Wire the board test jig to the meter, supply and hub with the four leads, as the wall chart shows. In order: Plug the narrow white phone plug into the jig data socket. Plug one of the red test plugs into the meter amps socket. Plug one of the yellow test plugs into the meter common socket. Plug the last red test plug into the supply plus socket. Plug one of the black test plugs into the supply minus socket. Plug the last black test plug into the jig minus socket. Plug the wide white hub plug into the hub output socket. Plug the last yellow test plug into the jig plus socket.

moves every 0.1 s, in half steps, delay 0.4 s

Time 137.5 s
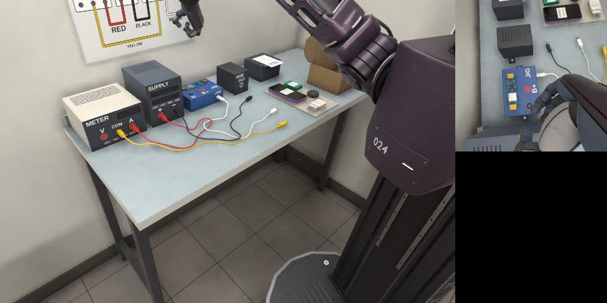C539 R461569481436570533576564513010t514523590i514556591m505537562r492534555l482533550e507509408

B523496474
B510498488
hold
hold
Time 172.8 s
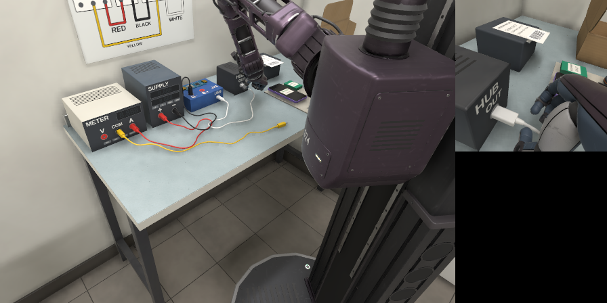C539 R519625503468588536577502564011t515523590i514556591m506537562r492534555l481534548e497530448

R514460428498566499500
R512474428498566499500
R513486427500566500500
R513498430500566500500
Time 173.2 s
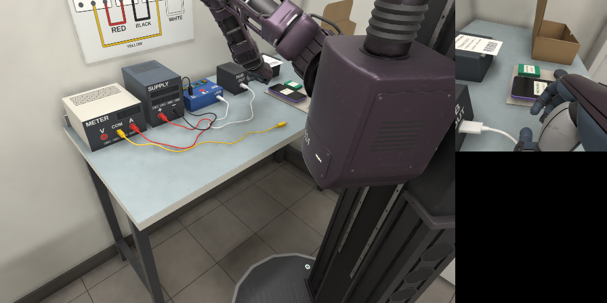C539 R523613490483587545594501533011t515523590i514556591m506537562r492534555l482533550e486523432

R518508431498566499500
R519522432498566499500
R519534432500566497500
R516546432498564499500
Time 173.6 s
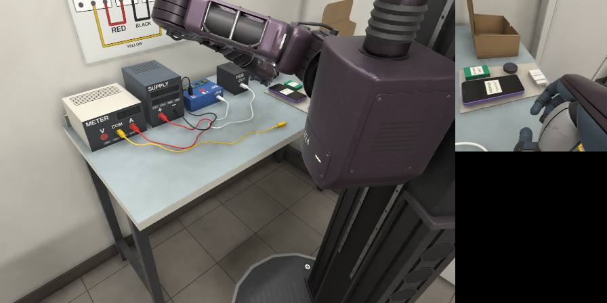C539 R526608477503587549600502490011t515523590i514556591m506537562r492534555l482533550e471538408

R516556432498564499500
R519564432500566500500
R519570432500566500500
R516556446499552502500
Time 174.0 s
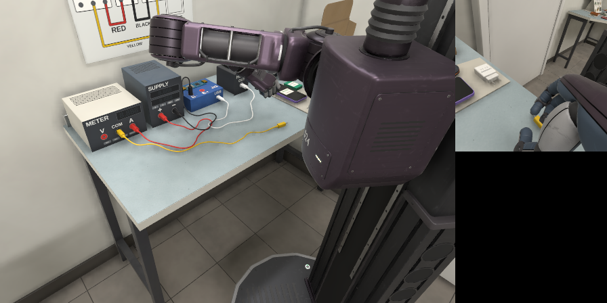C539 R530613463524587542586501449011t515523590i514556591m506537562r492534555l482533550e467551401

R509530472497528500500
hold
hold
hold
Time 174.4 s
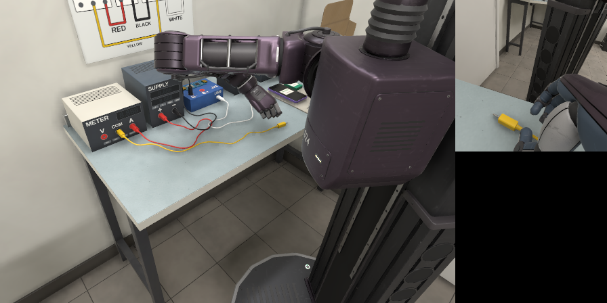C539 R534626450540587528556501417011t515523590i514556591m506537562r492534555l482533550e468560405

R515514506502498501500
R528530513502496501500
R534538515
R530536513500496500500
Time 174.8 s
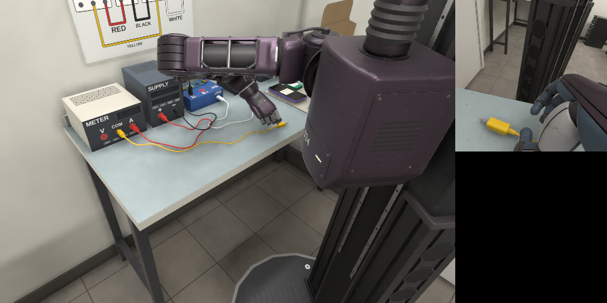C539 R535628448542587524549500413011t515523590i514556591m506537562r492534555l482533550e468562408

R520532507
R512526504t500505500i501495500
R504516501
Ri501495500
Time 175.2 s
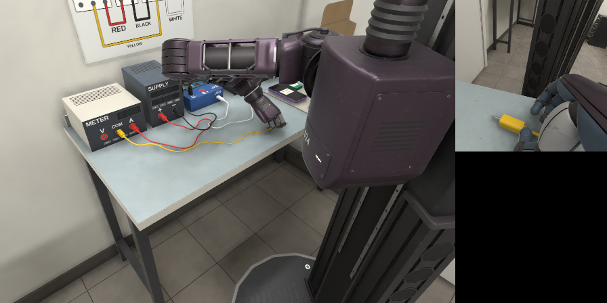C539 R539633450542587525551500414011t515523590i514556591m506537562r492534555l482533550e470566412

Ri500495500
Ri500495500
Rt499499499i500498499
Rt500505498i501494497m500500498r500500499l501500499
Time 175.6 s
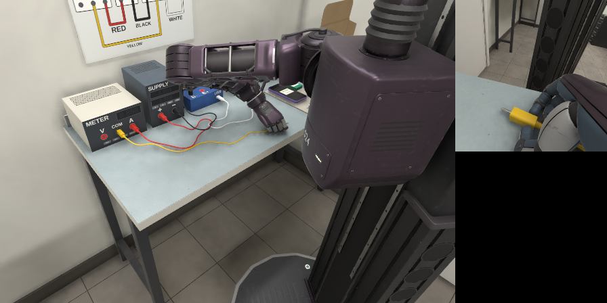C539 R542638451542587526552500414006t515526590i515551591m506537562r492534555l482533550e471570415

Rt501510496i502490495m500500497r500500498l501500498
R500498500t501511496i502490495
R501484498i502490495m500500497r500500498l501500498
R501468498t501509496i502491495m500500497r500500498l501500498
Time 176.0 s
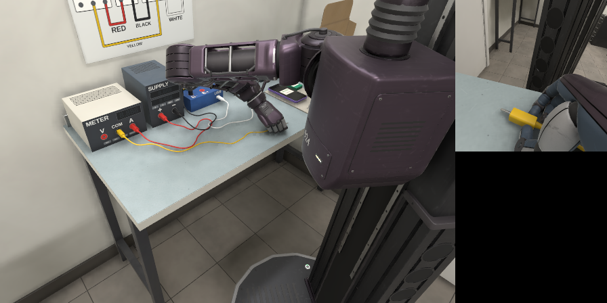C539 R542638451542587525552500414004t515526590i515549591m506537562r492534555l482533550e471570415

R501456498t500505498i500494497r500500498
R500456497t500504498i499495497m500500497r500500498l500500498
R501472498r500500498l500500498
R501488498i501495498m500500497r500500498
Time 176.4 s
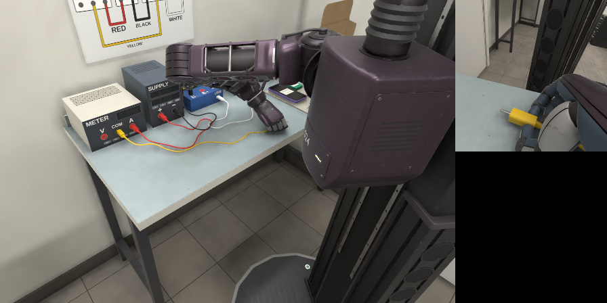C539 R542636452541587525552500414002t515527590i516548592m506537559r492534553l483533548e471570415

Rr500500498l500501498
hold
Rm500501499r500501498
R492488504501504508500
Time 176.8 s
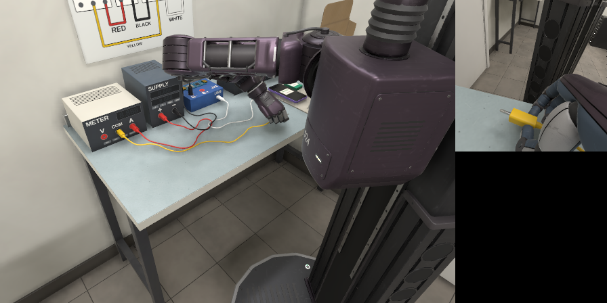C539 R542630451541587526552501415003t514527590i515548591m506537556r492534551l483533545e470565414

R476470515504512521500
R461456528506520535500
R448454536507526548500
R441456541507528553500e539390565
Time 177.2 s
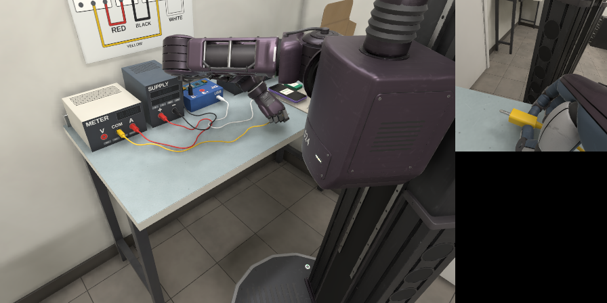C539 R542629451541587525552500414003t514527590i515548592m506537553r492534548l482534544e470565414

R437458543508528556500t500506498i501494497r499501499l500501500e553380566
R436456544506528558500t500505498i501495497e572372564
R433456545505526559500e588376562
R431456545504526561500e598392557
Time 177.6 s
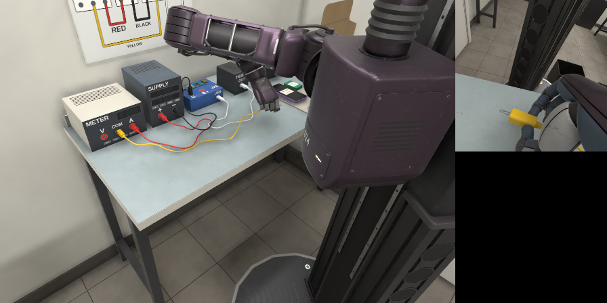C539 R532622457521595524537515408003t514527590i515548592m506538553r492535548l482534543e472551421

R425456549501524561500e610404556
R423460549500524560500r500501500e608432552
R418466548497524560500t500507497i501494496e601458552
R415476546495526559500t501508497i502493496l500500499e583486550
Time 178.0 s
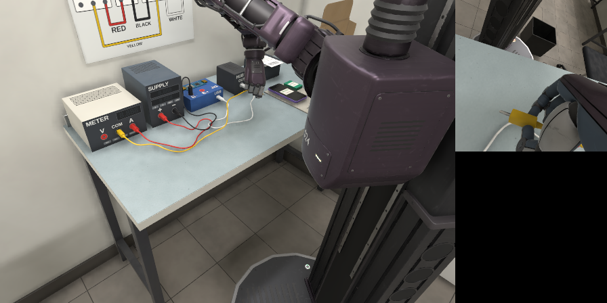C539 R520614465493596526514527405003t514527590i515548592m506538553r491536547l482535543e485527433

R412486546495528556500t501509496i502492495e570506550
R411496545495532556500t502510496i502491495e557524551
R411504541495534556500t502511495i501490494
R414510538497536553500i500489494
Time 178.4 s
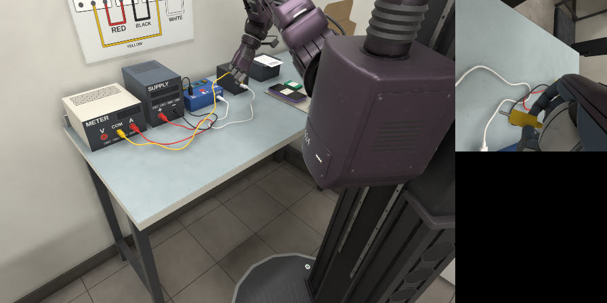C539 R502606476456585530483525405003t513527590i515548591m506538553r491536547l482535543e505512443

R415516536499536552500t503512495e526554542
R431524528499530542500e511560536
R455538516501520526500
R481536505502510511500
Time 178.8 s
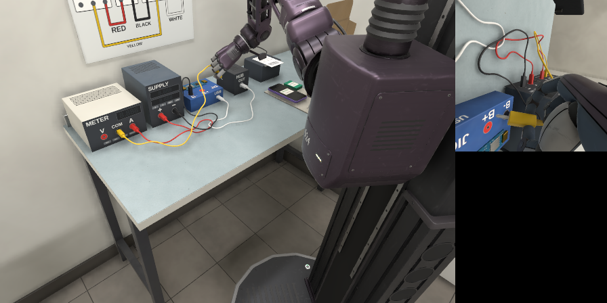C539 R484605486435565539456509411002t513527590i521547591m506538553r491536547l482535542e517515453

R493522500
Rt502510496i501491495
Rt501506497i500494496m500500499r500500499
Rt501505498i500495497
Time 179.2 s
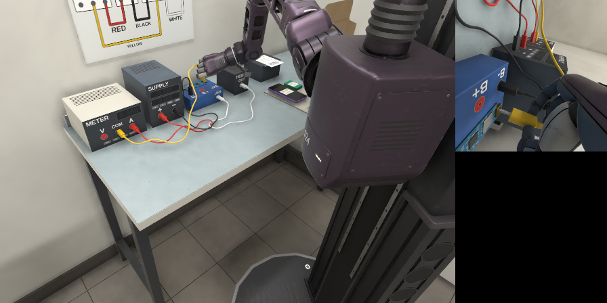C539 R471610491429549550440496420002t513528590i516547592m506538553r491536547l482535542e521526460

hold
R501498498t502506498i501494497
hold
R501502498498500506500
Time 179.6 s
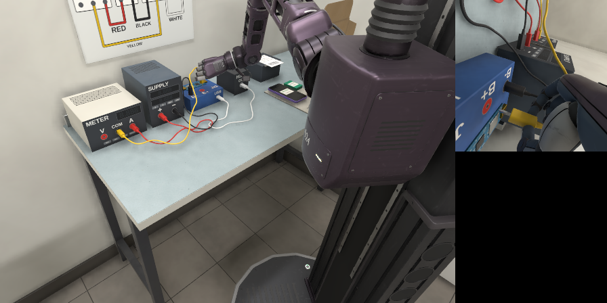C539 R471612491429548551439496421003t513527590i516548592m506538553r491536547l482535542e521529461

R500512500494500515500
R502514501492500517500
R500508500
hold
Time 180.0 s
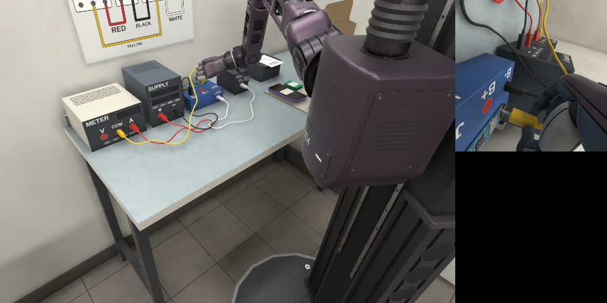C539 R471612491429549551440496420003t514527590i515548592m506538552r491536547l482535542e521529461

R500498497502500501500
hold
R500500500
hold
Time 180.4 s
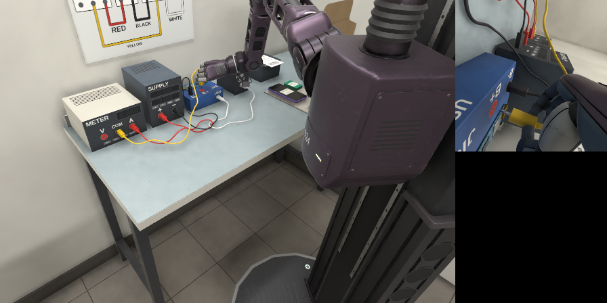C539 R471614492425544549440488421003t514527590i515548592m506538552r491536547l482535542e524534464

R500504500
R500508500
R500512500
R501514498
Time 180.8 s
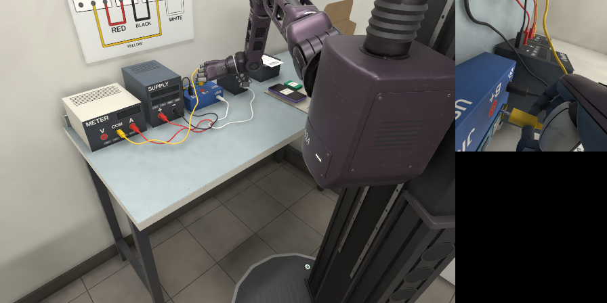C539 R471613492425544550440488421003t514527590i515548592m506538552r491536547l482535542e524534464

R501510498
R501504498
Ri501493497m500500501
Rt502508497
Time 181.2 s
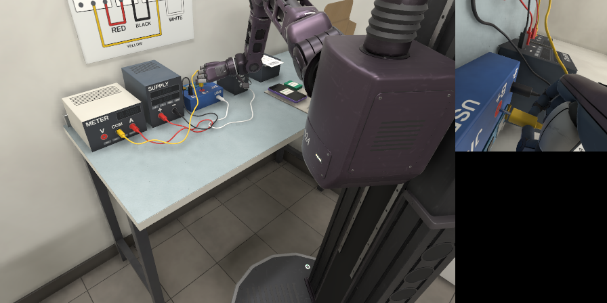C539 R471615492425544550440488421003t514527590i515548592m506538552r491536547l482535542e524535465

Rt502509496i502491495
R501506498498500499500t503515492i503486491r500500501l500500501
R501512498t504523486i505479484m500500501
R501520498498500496500t505527481i506476478
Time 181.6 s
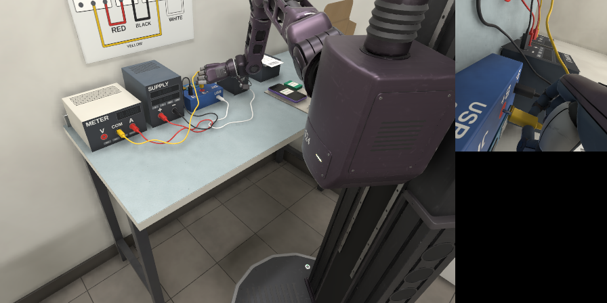C539 R471616492425544550440488421003t513527590i515548592m506538553r491536547l482535542e525537465

R504524498496500495500
R504526498496500495500m500500499
R506530499496500495500i507475478r500500499
R504528501496500495500i507474478
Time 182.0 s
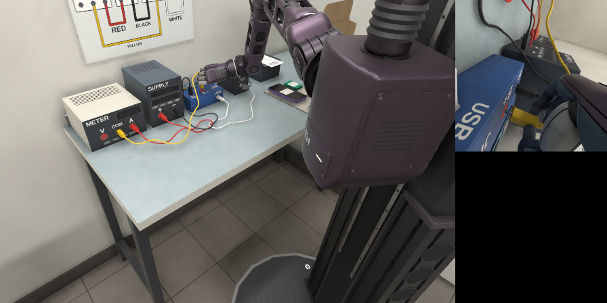C539 R471617492425544549440487421002t513528590i516548592m506538553r491536547l481535543e525537465

hold
R504514501500500497500
hold
hold
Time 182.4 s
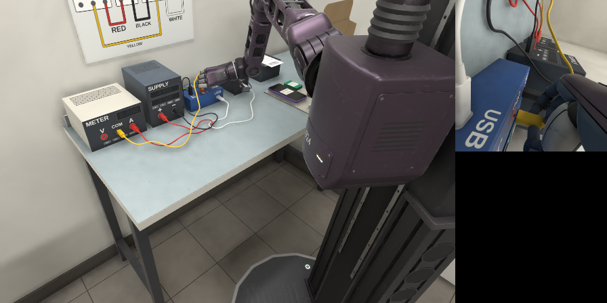C539 R472620492426547548440487421000t508531589i515549592m506538553r491536547l481535543e525539466

R502504501t510521486i506476482
R500496500t509519489i505478485
R498494499t508513493i504484490m500500502r500500501l501500501
R498494499t505502499i501498497m500499506r500500503l501498503
Rt504493501i499508499r500498507l501498506
R500496500t504491502i499509500m499500505r500498505
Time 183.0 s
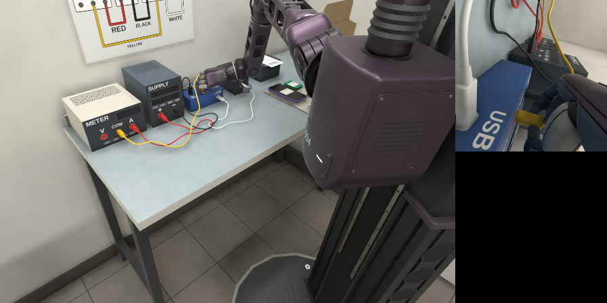C539 R472621492426548548441487421000t509531589i515549592m506538553r491536547l481535543e525540466

Rt503490502i499509500m499500505r500499504
Rt500496500i499504500m500499503r500500504
Ri500501500m500500503r500500504l500500501
Ri500499500r500500505
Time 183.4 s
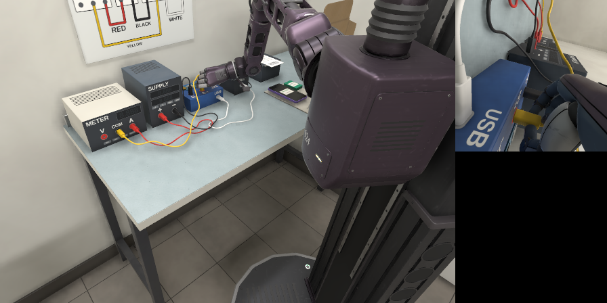C539 R472620492427548548440487421003t512528590i515551591m506537558r492535550l482533546e525539466

R510490490t500501500m500501502
R530478477m500501502
R553472470503500492500t499494500i499506500
R571476473503500482500m500500499
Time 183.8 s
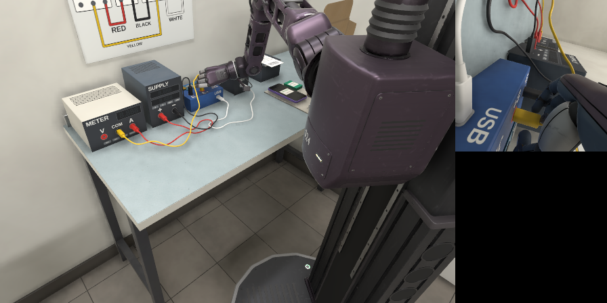C539 R472620492426548548440487421014t514520591i514559591m505536561r492534555l482533549e525538466

R561486486505502481500r500500499
R535494494t500498500r500500498
R510500497501500496500
Rr500500498
